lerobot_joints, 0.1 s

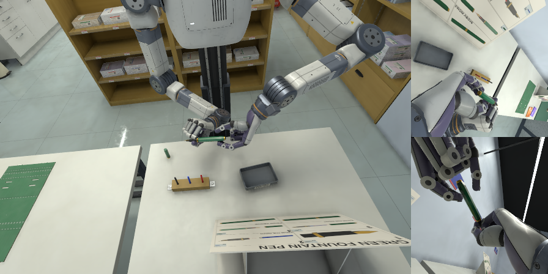R joints -3 4 -52 82 -115 -95 101, 432 -109 202, 77 -61 -20, 16 -12 98, 0, tips 35 63 105, 20 42 64, 6 40 64, -10 38 59, -22 37 55. L joints 43 47 -71 116 -114 42 -54, 438 3 243, -11 -97 -20, -48 -13 87, 26, tips 15 -26 125, 24 -68 125, 6 -68 125, -10 -40 66, -22 -39 59. Torso joints 907. Base. Camera 863 4 755, -64 -7 -76, 2 99 -11
{"right_j1.pos": -2.8, "right_j2.pos": 3.9, "right_j3.pos": -51.7, "right_j4.pos": 82.4, "right_j5.pos": -114.8, "right_j6.pos": -95.2, "right_j7.pos": 101.2, "right_grip.pos": 0, "right_thumb_x.pos": 34.6, "right_thumb_y.pos": 62.7, "right_thumb_z.pos": 105.2, "right_index_x.pos": 20.5, "right_index_y.pos": 41.6, "right_index_z.pos": 63.6, "right_middle_x.pos": 5.6, "right_middle_y.pos": 39.8, "right_middle_z.pos": 63.8, "right_ring_x.pos": -10.1, "right_ring_y.pos": 37.8, "right_ring_z.pos": 58.6, "right_little_x.pos": -22.0, "right_little_y.pos": 37.2, "right_little_z.pos": 54.7, "left_j1.pos": 42.8, "left_j2.pos": 47.1, "left_j3.pos": -70.8, "left_j4.pos": 115.7, "left_j5.pos": -113.8, "left_j6.pos": 42.1, "left_j7.pos": -53.7, "left_grip.pos": 28, "left_thumb_x.pos": 14.9, "left_thumb_y.pos": -26.3, "left_thumb_z.pos": 124.7, "left_index_x.pos": 23.9, "left_index_y.pos": -67.7, "left_index_z.pos": 125.3, "left_middle_x.pos": 6.3, "left_middle_y.pos": -67.8, "left_middle_z.pos": 125.0, "left_ring_x.pos": -9.8, "left_ring_y.pos": -40.1, "left_ring_z.pos": 66.1, "left_little_x.pos": -21.6, "left_little_y.pos": -39.3, "left_little_z.pos": 59.2, "t1.pos": 906.7, "forward.pos": 0.0, "left.pos": 0.0, "turn_left.pos": 0.0}

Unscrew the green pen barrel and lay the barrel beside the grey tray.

{"right_j1.pos": -2.8, "right_j2.pos": 3.9, "right_j3.pos": -51.7, "right_j4.pos": 82.4, "right_j5.pos": -114.8, "right_j6.pos": -95.2, "right_j7.pos": 101.2, "right_grip.pos": 0, "right_thumb_x.pos": 30.0, "right_thumb_y.pos": 81.4, "right_thumb_z.pos": 80.5, "right_index_x.pos": 19.8, "right_index_y.pos": 41.1, "right_index_z.pos": 63.3, "right_middle_x.pos": 5.6, "right_middle_y.pos": 39.8, "right_middle_z.pos": 63.7, "right_ring_x.pos": -10.2, "right_ring_y.pos": 37.9, "right_ring_z.pos": 58.6, "right_little_x.pos": -21.5, "right_little_y.pos": 37.2, "right_little_z.pos": 54.8, "left_j1.pos": 43.5, "left_j2.pos": 46.3, "left_j3.pos": -70.7, "left_j4.pos": 114.3, "left_j5.pos": -112.7, "left_j6.pos": 42.4, "left_j7.pos": -54.6, "left_grip.pos": 17, "left_thumb_x.pos": 14.9, "left_thumb_y.pos": -32.3, "left_thumb_z.pos": 124.7, "left_index_x.pos": 23.9, "left_index_y.pos": -62.7, "left_index_z.pos": 125.3, "left_middle_x.pos": 6.3, "left_middle_y.pos": -64.7, "left_middle_z.pos": 124.9, "left_ring_x.pos": -9.8, "left_ring_y.pos": -40.1, "left_ring_z.pos": 66.2, "left_little_x.pos": -21.4, "left_little_y.pos": -39.2, "left_little_z.pos": 58.6, "t1.pos": 906.7, "forward.pos": 0.0, "left.pos": 0.0, "turn_left.pos": 0.0}
